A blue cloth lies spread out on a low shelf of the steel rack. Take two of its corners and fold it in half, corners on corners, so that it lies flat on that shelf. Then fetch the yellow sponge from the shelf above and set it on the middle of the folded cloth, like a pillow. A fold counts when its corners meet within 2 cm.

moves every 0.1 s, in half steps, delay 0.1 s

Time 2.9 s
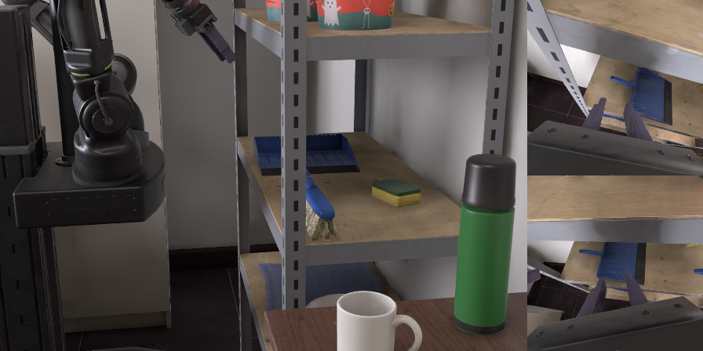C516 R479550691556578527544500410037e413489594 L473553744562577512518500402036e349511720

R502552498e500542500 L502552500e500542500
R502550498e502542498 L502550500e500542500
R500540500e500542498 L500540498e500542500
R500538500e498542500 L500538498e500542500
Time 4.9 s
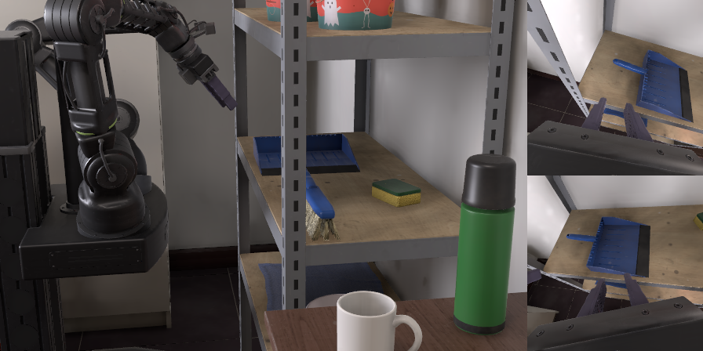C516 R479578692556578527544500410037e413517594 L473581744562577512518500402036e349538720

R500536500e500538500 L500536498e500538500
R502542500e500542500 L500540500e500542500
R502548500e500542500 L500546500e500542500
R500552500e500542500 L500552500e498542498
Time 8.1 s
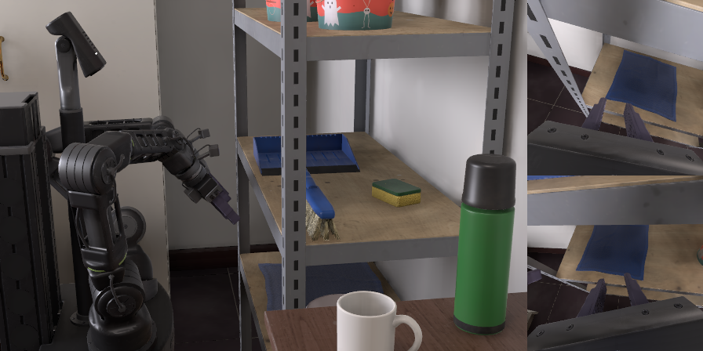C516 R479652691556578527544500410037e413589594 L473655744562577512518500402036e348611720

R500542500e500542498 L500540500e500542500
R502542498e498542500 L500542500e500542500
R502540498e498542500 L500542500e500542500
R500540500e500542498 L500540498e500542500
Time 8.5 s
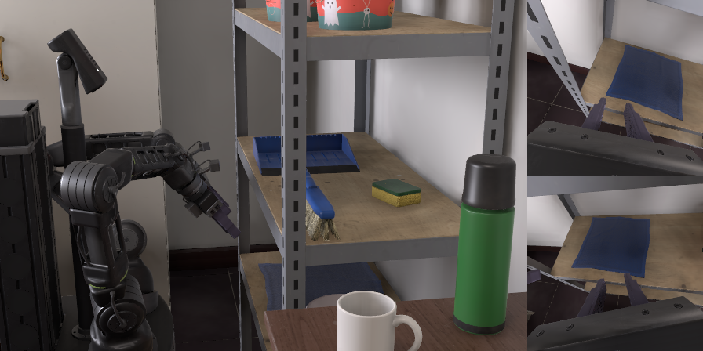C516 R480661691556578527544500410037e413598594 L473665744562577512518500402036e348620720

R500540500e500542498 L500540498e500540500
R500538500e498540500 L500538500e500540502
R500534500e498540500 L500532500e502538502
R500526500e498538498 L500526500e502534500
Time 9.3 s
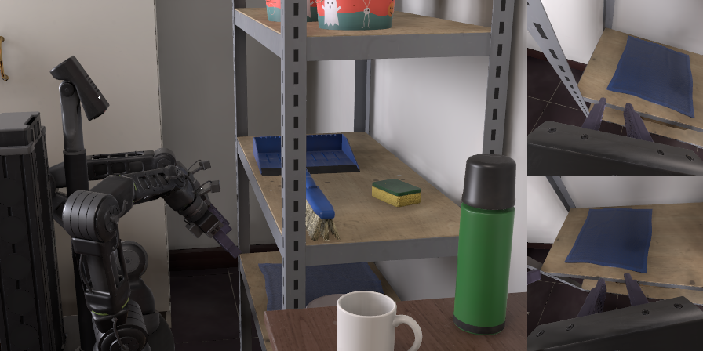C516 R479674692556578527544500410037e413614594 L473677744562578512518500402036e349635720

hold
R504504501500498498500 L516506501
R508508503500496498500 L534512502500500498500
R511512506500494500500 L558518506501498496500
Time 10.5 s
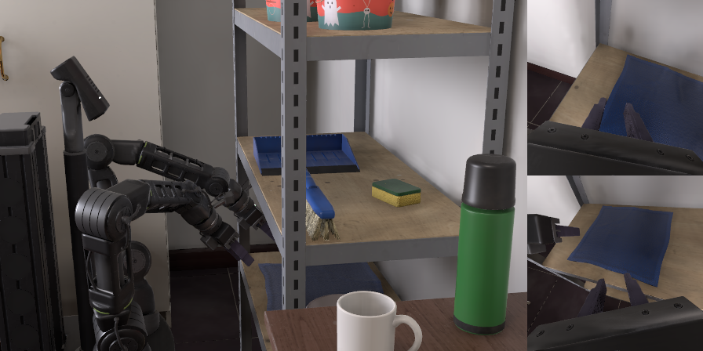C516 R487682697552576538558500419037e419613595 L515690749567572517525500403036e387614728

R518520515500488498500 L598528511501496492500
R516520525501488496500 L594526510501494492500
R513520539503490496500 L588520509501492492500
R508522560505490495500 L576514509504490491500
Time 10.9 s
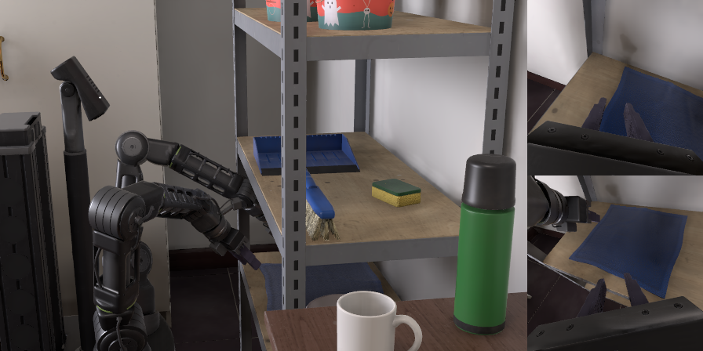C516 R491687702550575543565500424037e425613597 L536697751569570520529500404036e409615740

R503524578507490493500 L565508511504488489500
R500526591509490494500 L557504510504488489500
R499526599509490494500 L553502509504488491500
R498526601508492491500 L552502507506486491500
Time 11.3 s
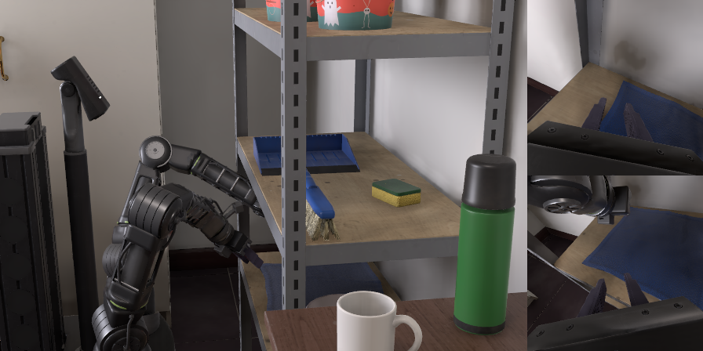C516 R492693720549571550571500430037e443615606 L550699754571564528537500407036e424622751

R498526601508492491500 L551502509506486491500
R499524595509490494500 L549502509504488491500
R499520585509492494500 L544502506503490492500
R499514565507494493500 L532502504503492494500
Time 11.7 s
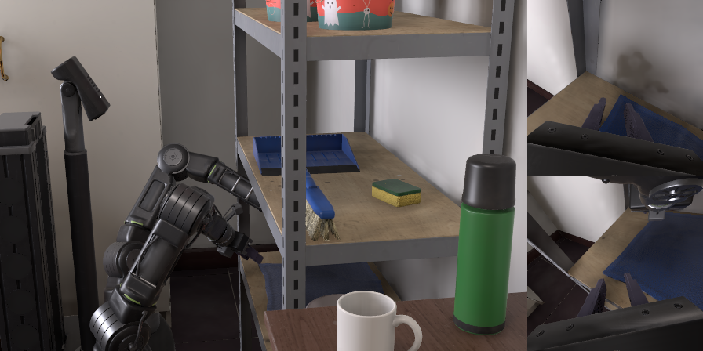C516 R492700744549565558576500435037e458623627 L563701756572559538547500411036e438631754

R499508540 L518500503503494496500
R501500518502498498500 L508498499
hold
hold
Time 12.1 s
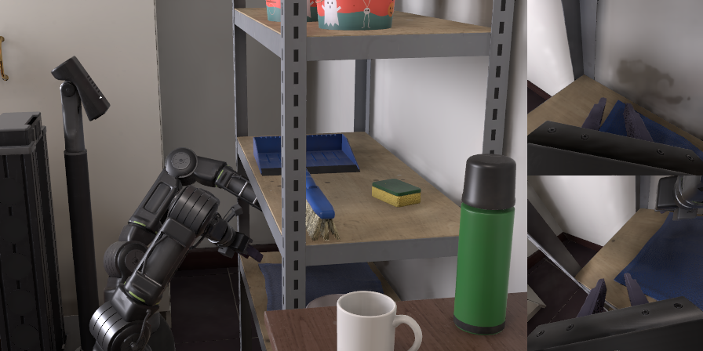C516 R492701750549563560577500436037e459625632 L566701756571557540549500413036e442633754

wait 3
L498496500
R498496500 L498494500
hold
hold
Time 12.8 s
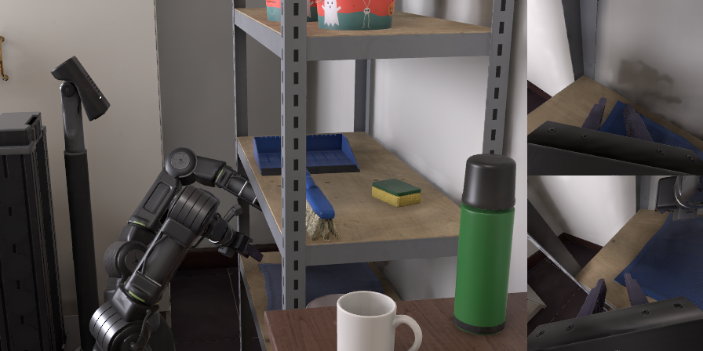C516 R492701750549563560577500436037e459624631 L565701756572557540549500413036e441632754

hold
R504502503 L504502501
R507506507 L510506502
R514514515 L517512505
R517518519 L523518508
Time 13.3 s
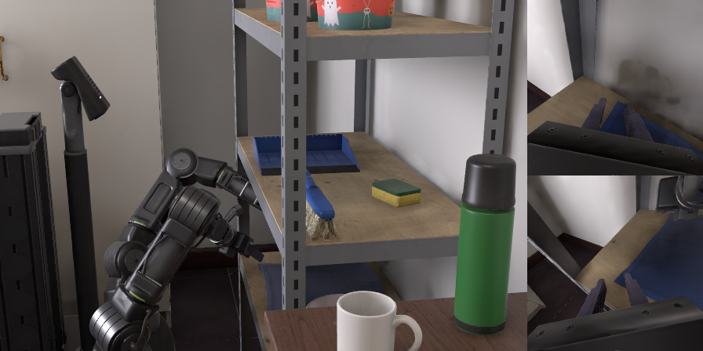C516 R493702751549563560577500436037e460625632 L567701757572557540549500413036e442633754

R519522522 L525522508
R515522519 L523520506
R510520512 L515518505
R507516505 L508516503
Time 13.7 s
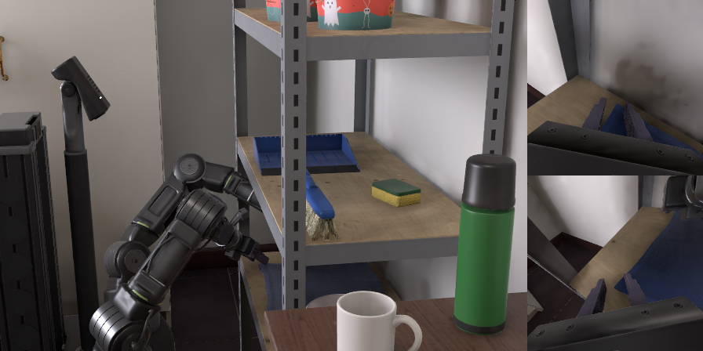C516 R497707756549563560577500436037e463629638 L572706759571557540549500413036e448638755

R504512503 L502512502
R502514500500500500500 L500514502
R500514500500500502495 L500514502500500502495
R500514498 L500514502
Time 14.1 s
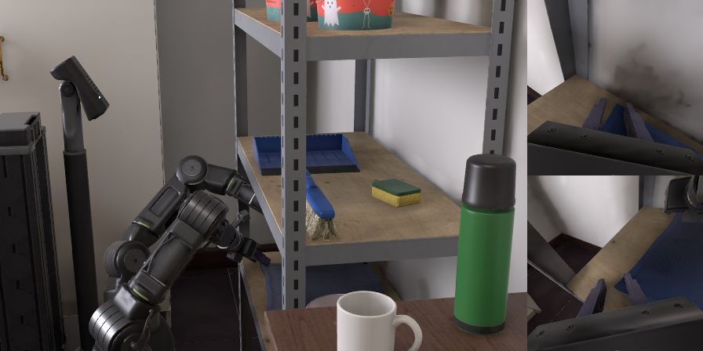C516 R498708757550562560577499436037e464630639 L573708759572556540549499413036e449639756

hold
hold
R498514500499500504496
hold
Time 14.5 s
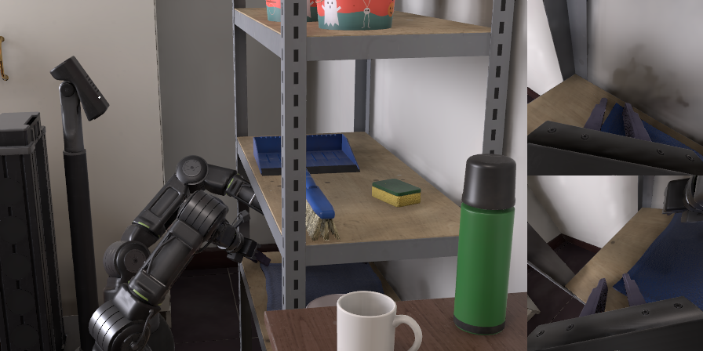C516 R498708756551562560577499436032e464630639 L574708759573556539548499412031e449639756

R498514500499498504495 L497514504502498502495
R500514498 L500514500
R503514496499500504495 L500514498499498504495
R505514493 L503514494499500504500
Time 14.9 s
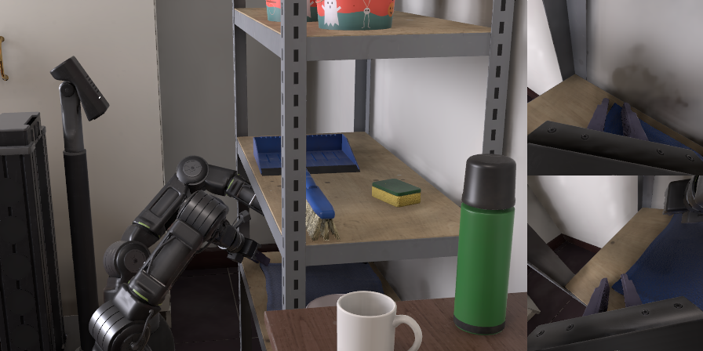C516 R498708756550562560577499436025e464630639 L574708758573555540549499413026e449639755

R505514493499500504495 L503514494501500504495
R508514491 L503514492
R508516491498500502495 L503514492499500504495
R510516490498500502500 L504514491
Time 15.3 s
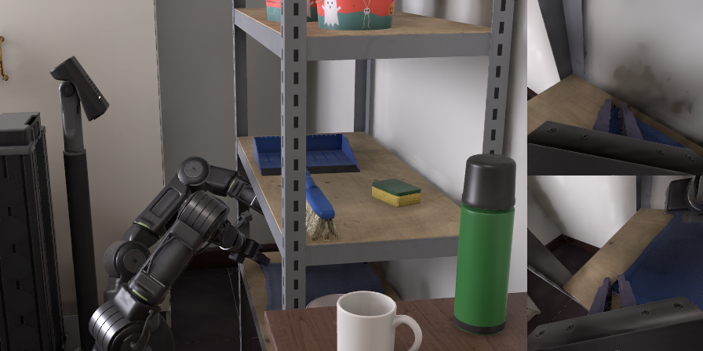C516 R499708756550562561577500436015e464630638 L574707757573556540549499413016e450640755

R506514491497500504497 L501514494500500502497
hold
R501516496497500504497 L498514498499500504497
hold
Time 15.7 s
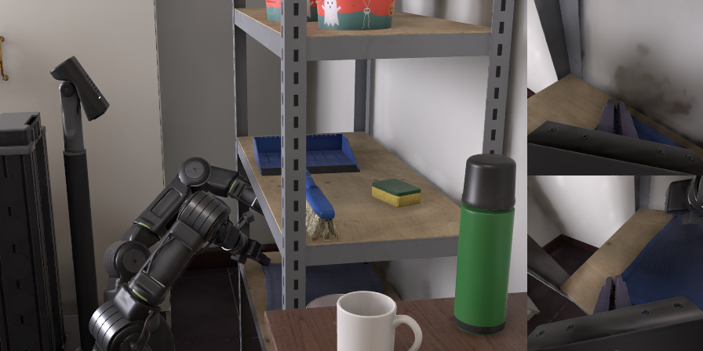C516 R501708755550562561577500437006e464630637 L575707756573555540549499413008e451640754

hold
L498514500
R499514496
R499508492500502500505 L498508498500500502500
R498498487502504498500 L499498492500502498500
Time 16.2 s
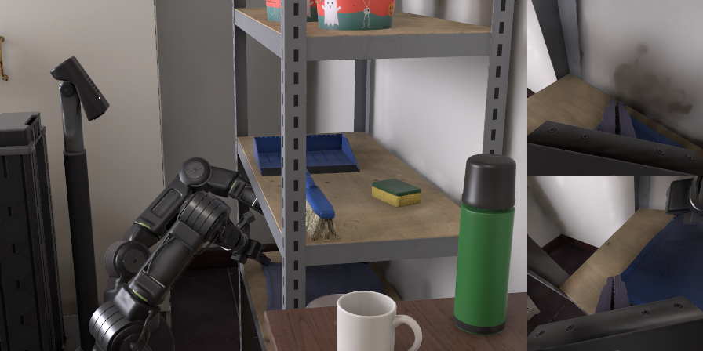C516 R501708754550561561577500437002e465630637 L575707756573556540549500413003e451640754

R498478477505508495500 L500478480503504492500
R498454467512510490500 L500454467506506489497
R498436455515512484500 L502434456509506485500
R500430445515514482500 L502428445509506483500
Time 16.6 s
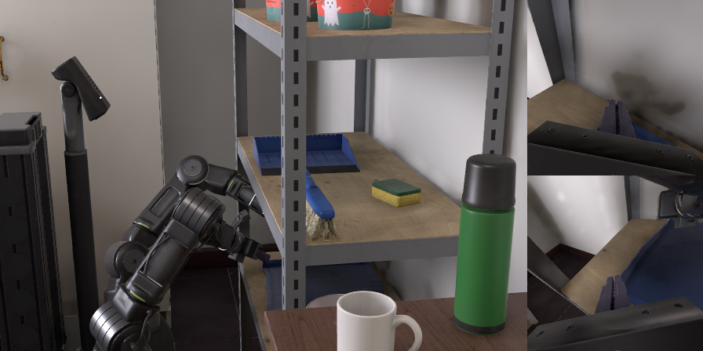C516 R501701749557554562573500432002e462626633 L576701751577549540546500411003e450638753

R502430433515514484500 L503430436509506483505
R501430425515514484500 L505430428507506483500e503490482
R502436419513512486500 L504436418507506485500e510496479
R503446413510510490500 L503446413506504489500e517498473
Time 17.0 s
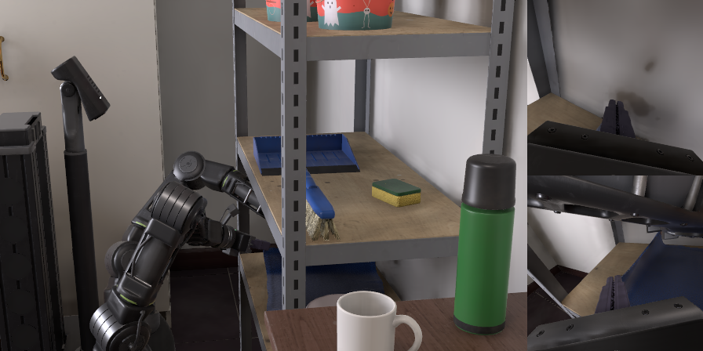C516 R501686734569539561566500425002e452619620 L577686736584537539542500409003e449634749

R504462407505508495500 L504460409e526502468
R505480405500508500500 L504478407500502498500
R507500406495510507500 L507498406500504500500
R507518406492514511500 L507516406499506504500
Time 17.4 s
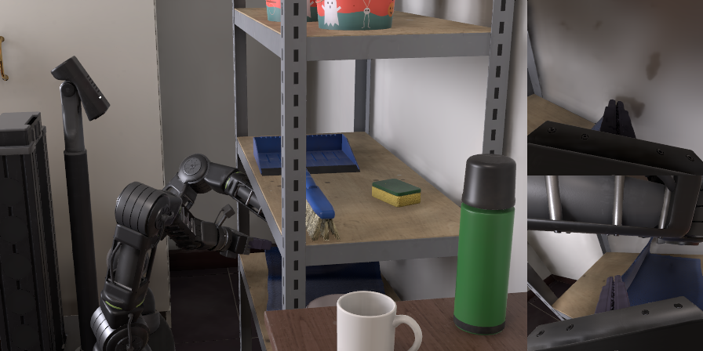C516 R502679713574536557561500421002e436614604 L578679716586534538540500408003e454634742

R507530416489516516500 L505530416497508508500
R507540428488518520500 L505538428496508509500
R507544440486520522500 L504542442496508509500
R504544452486522522500 L502544452496508509500
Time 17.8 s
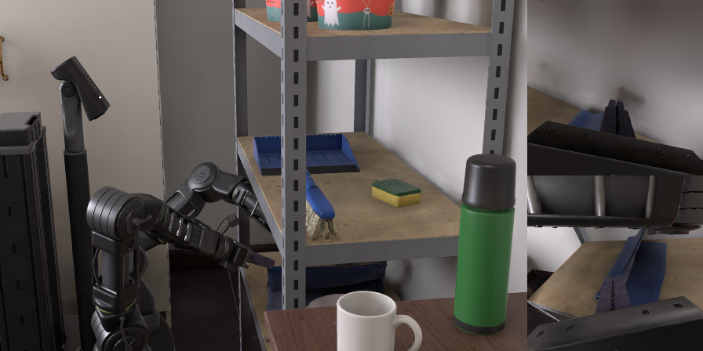C516 R504686695574549545551501414002e424613596 L579686698586540533535500406003e461639734

R502536466489518518500 L502534464496508509500
R500526476492512513500 L502524478497506508500
R500514488497508508500 L500510488
R499504496 L499502494
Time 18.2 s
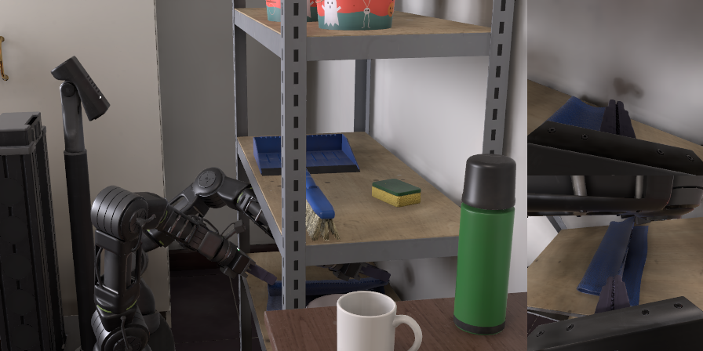C516 R505693688572561532541500409002e426613597 L580693691585546528531500405003e465642731

hold
hold
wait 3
R500500502 L500498502
hold
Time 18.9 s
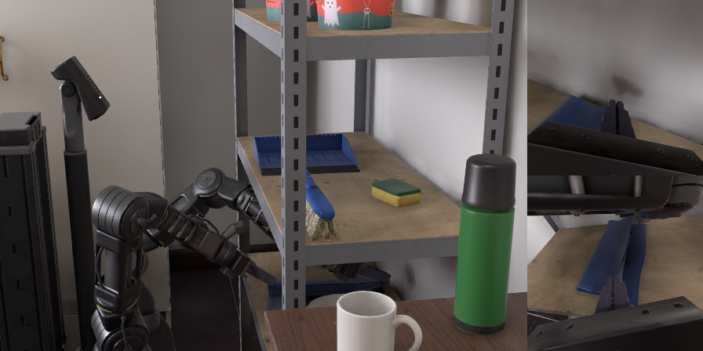C516 R505694688572562532540500408002e426613597 L580693691585546527531500405003e465642731

hold
hold
R496502497500502502500 L499502496
R497506491497504504500 L500506490500500502500e508510499
R498510487497506506500 L499510484499502504500
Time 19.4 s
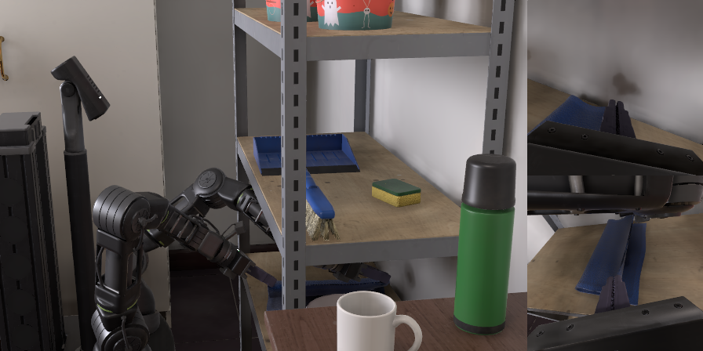C516 R505694688572563530539500408002e427613597 L580694690584546527531500405003e466643731

R499518484496508509500 L498516479497504504500
R499526482496510513500 L498524477497504506500
R500530480495514515500 L500528478499504508500
R501530482495514515500 L501528482499506508500
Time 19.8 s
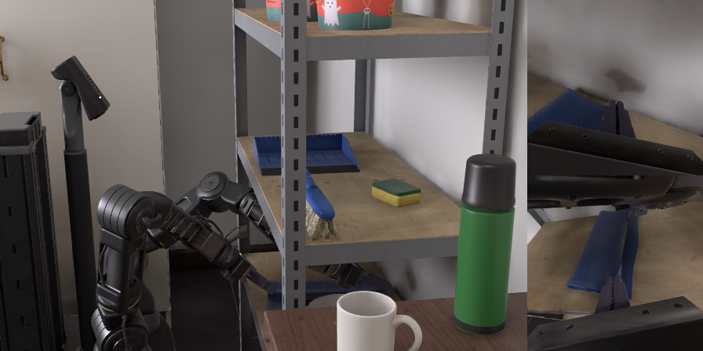C516 R505699684568569524533500406002e429613598 L580698686583550525529500404003e467644730

R500528486496512513500 L500528488497506506500
R499522492496508509500 L499522494497504504500
R501512494497504506528 L499512496500502502527
R498506498 L501504496500500502500
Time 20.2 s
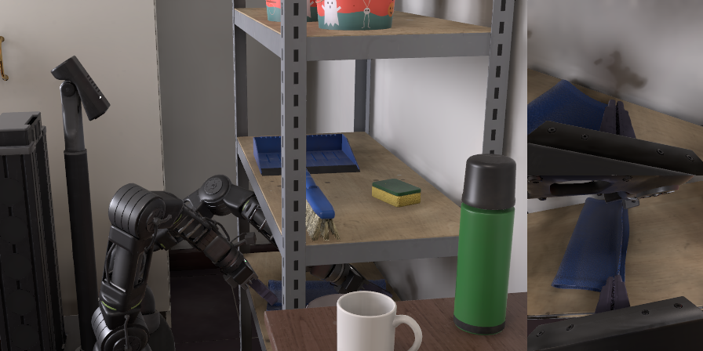C516 R505705682563575517526500403002e434614601 L580704683582554521526500403003e469647729

R498502500500502500500 L500500498
hold
hold
hold
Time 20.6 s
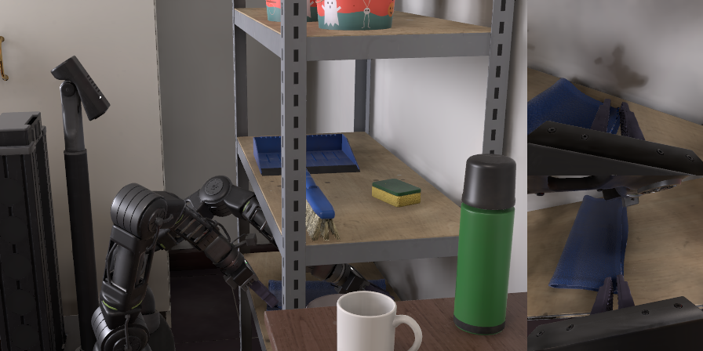C516 R505705681563576516525500403015e435614601 L580704683581554522526500403025e469647729

hold
hold
hold
hold
R499490496 L497490495500500498503
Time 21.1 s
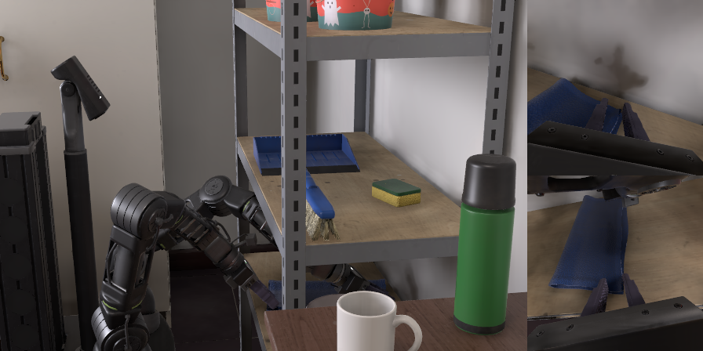C516 R505705681563576516525500403030e435614601 L580704683581554521526500403030e469647729

R498480489500500500505 L493482493501500494505
R497466483 L485470495501502492500
R494458475500498500506 L475462504503502492506
R490456464500496500500 L458462521503502494500
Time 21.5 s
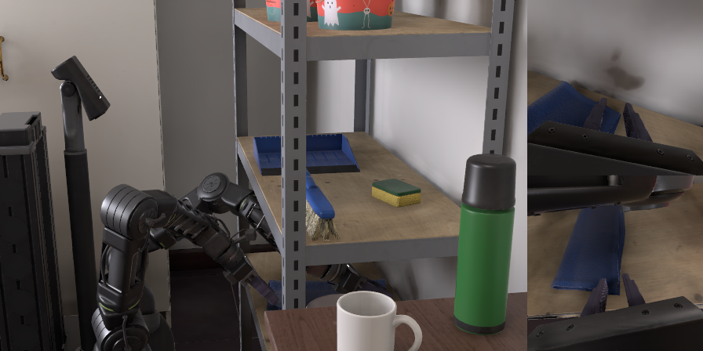C516 R505700679563576516525500403035e430613599 L577700682584550521525500403036e468645729

R486458455500496502500 L444468543500504498500
R480458452500496502500 L433472557500506500500e430452561
R478458449500496502500 L425474566500506502500e416450560
R479458448498494502500 L423476570499506504500
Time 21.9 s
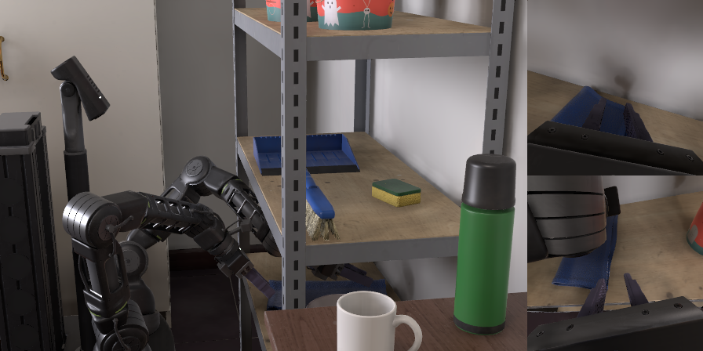C516 R501691669562576519528501404036e413615591 L564693692585549519521500402036e456635738

R479458448498494502506 L421476567499506504500
R481456448500498498500 L416480560497504506500
R483448446501500496518 L410484551496500509500
R489440447501504492500 L402488538497498516500
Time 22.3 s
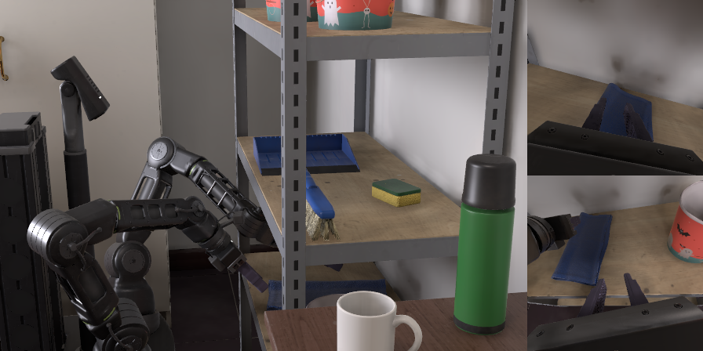C516 R497681657562576521531501405036e398621583 L546689706584552515518499402036e432622746

R493434446502506488529 L395490528497496520500
R493430446500508486500 L392492524496494522500
R493430448502508486524 L391492519496494522500
R495430448502508488500 L391490517494494521500
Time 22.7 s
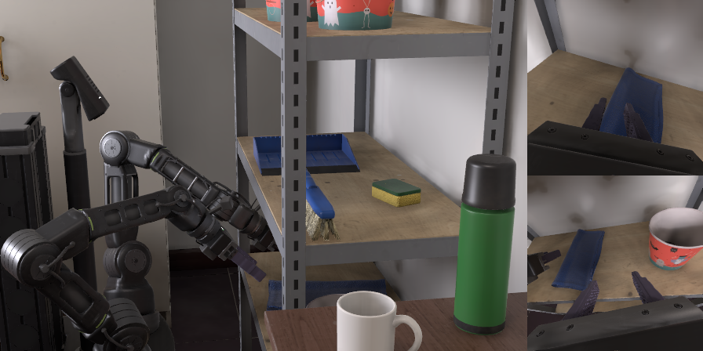C516 R495666645569570519527500404070e386629577 L523687712576563516521500402036e402613733

R495430446502508488519 L393490518494494521500
R493430448502508486500 L393492518494494521500
R493430448502508486516 L391492517494494521500
R495432450502508486500 L396492516494494521500
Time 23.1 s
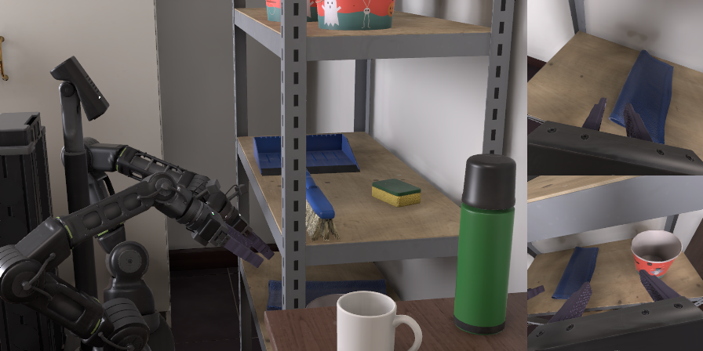C516 R493650633576562517522500402098e379636574 L499685717565574517526499403036e378617726

R496438455502508488508 L404494516495494519500
R498454467502506490500 L429494512495496515500
R500472480501504494500 L454496508498498512500
R500486490 L477498502
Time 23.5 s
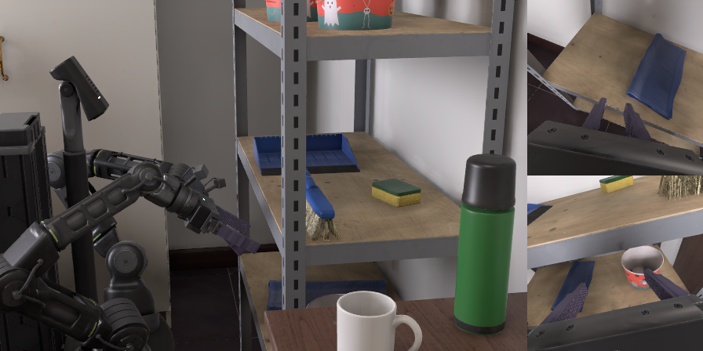C516 R492639624582555515518500402110e375640573 L481684720556581516529499404036e362625728

R501496496
L500500500
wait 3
L502500500
R502500500
hold
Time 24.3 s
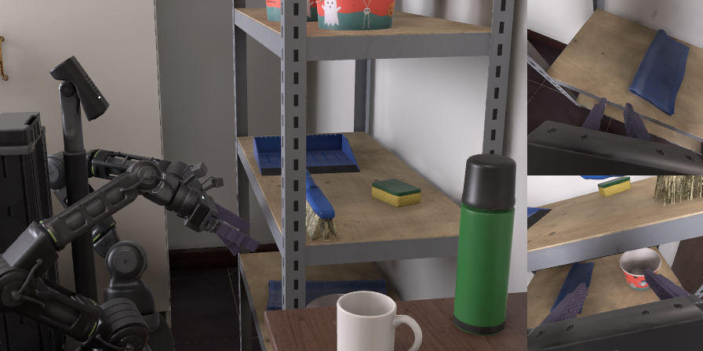C516 R492638623582555514517500401110e374640573 L479684720554583516529500404036e360626728

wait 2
R502498502 L500498500
R502488502e503490494 L500488500e501488504
R500474500e501476494 L502474500e503472505
R500462500e500464498 L502462500e502460500
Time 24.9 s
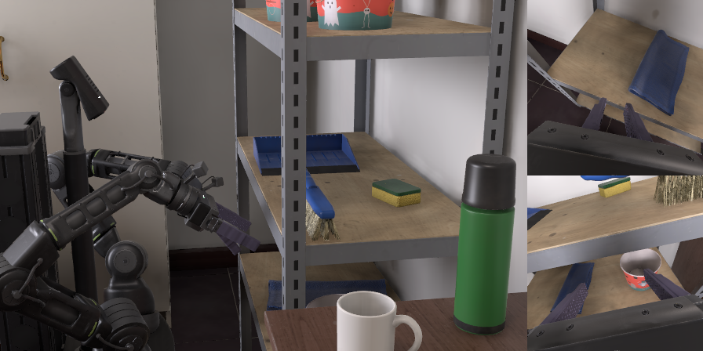C516 R493636624582555514517500401110e375639573 L479682720554583516529500404036e361625728

R500452500e502458500 L500452502e500458500
R500450500e502456502 L500450502e500458500
R502454500e500458502 L500452500e502458500
R502458500e500460500 L500458500e502458500
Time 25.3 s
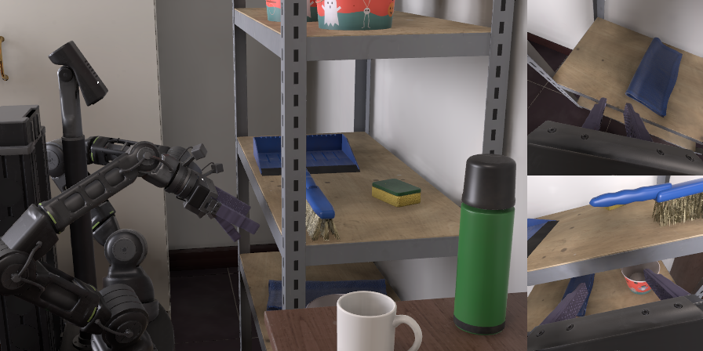C516 R492626623582555514517500401110e375630573 L479672720554582516529500404036e361617729

R500460502e500460500 L500462500e502458500
R500460502e498460500 L500462500e500458500
R502458500e500460500 L502458500e500458498
R502460500e500462500 L502460500e500460498
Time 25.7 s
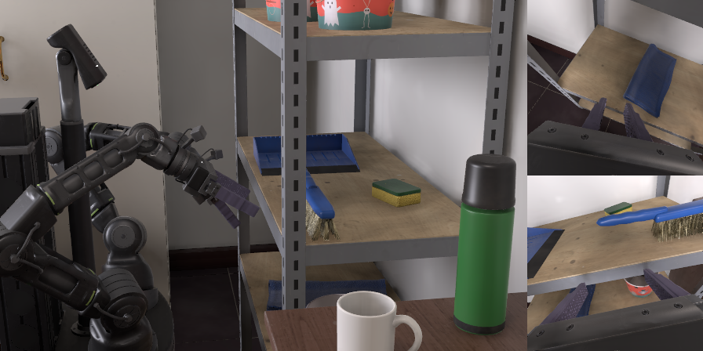C516 R492617624582555514517500401110e375620573 L479663720554583516529500404036e361607729

R500462500e498462500 L500462500e500460500
R500462500e498462500 L500462500e500460500
R502460500e500462500 L500460502e500460500
R502466500e498464498 L500466502e500460500
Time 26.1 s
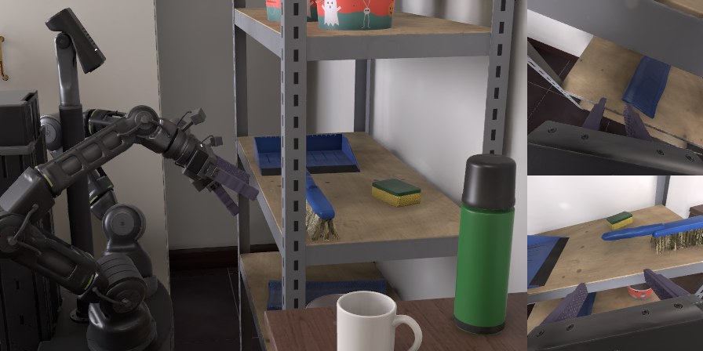C516 R493608623582555514517500401110e375612573 L479654720554583516529500404036e361598729

R500476500e494470497 L500478500e500462500
hold
L502498500
hold
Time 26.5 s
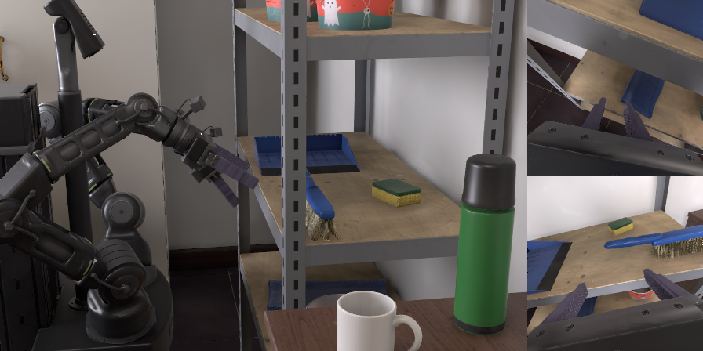C516 R493603623582555514517500401110e375605573 L479649720554583516529500404036e361591729

hold
hold
R511488496500496498500
R522474492501494496500
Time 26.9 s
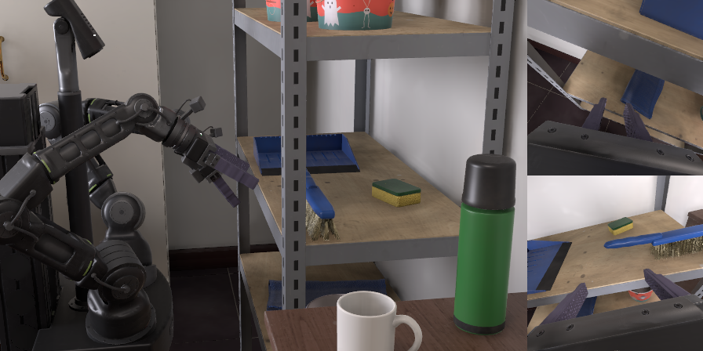C516 R493603623582555514517500402110e375605573 L479649720554583516529500404036e361591729

R535456484501490496500
R547442476501486494500
R558434470501482494500
R564436469501482494500
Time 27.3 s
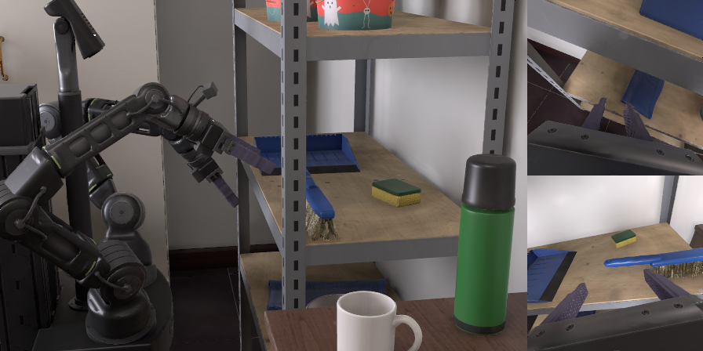C516 R501592619582552523526500404110e381602570 L479649720554582516529500404036e361591729

R572452470501484496500
R580472473500486498500
R590490475500490500500
R594504476497492504500
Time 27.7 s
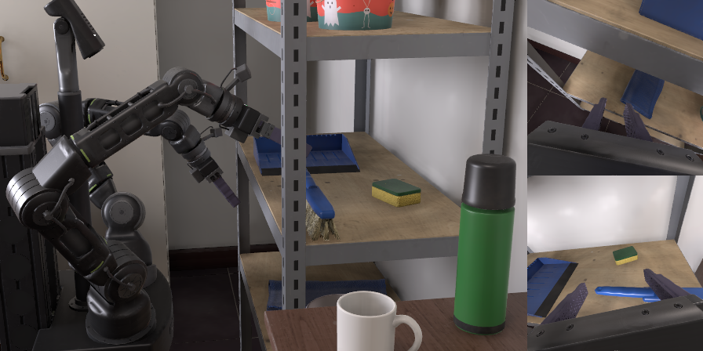C516 R518584612579551533538500408110e395596569 L479649720554582516529500404036e361591729

R595516482497492504500
R592522494497492504500
R586532509497496506500
R581540522497500508500
